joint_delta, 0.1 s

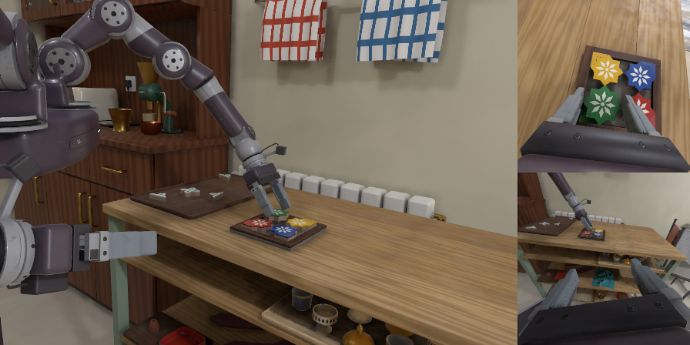R joints 84 72 -9 128 -125 -68 154, 247 -331 910, 70 66 -26, 71 -64 28, 94. L joints 7 45 68 29 65 32 70, 584 145 798, 39 -44 -81, -74 -67 0, 69. Torso joints 731. Base. Camera 324 -826 1120, 20 95 -22, 98 -20 4

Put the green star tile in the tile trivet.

L502506499496502500496489 B500500500
